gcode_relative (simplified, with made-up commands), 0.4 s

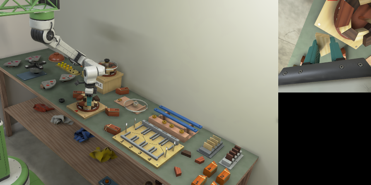R 492 -262 120, 0 0 -100, 71 70 0, 29. Base. Camera -528 -1588 1126, 66 58 -48, 70 -71 10

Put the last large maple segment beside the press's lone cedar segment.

G91 G1 X36.2 Y34.6 Z-6.8 A-0.4 B0.0 C20.7 S19.9
